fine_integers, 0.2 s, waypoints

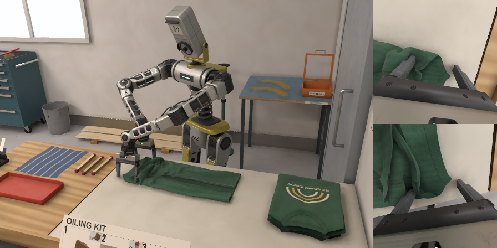R 378 -61 816, 1 1 -100, 49 -87 -1, 104. L 545 38 817, 24 15 -96, 49 -87 -1, 94. Base. Camera 1163 1372 1729, -55 -73 -40, -79 62 -4
37802,-6138,81601,-30269,-8004,-222,10384,54529,3772,81744,-29330,-7686,-4094,9436,0,0,0

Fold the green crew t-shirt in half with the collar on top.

37920,-6272,81412,-30351,-7983,-219,10372,54569,3788,81446,-29394,-7734,-4057,9421,-1,-1,-8
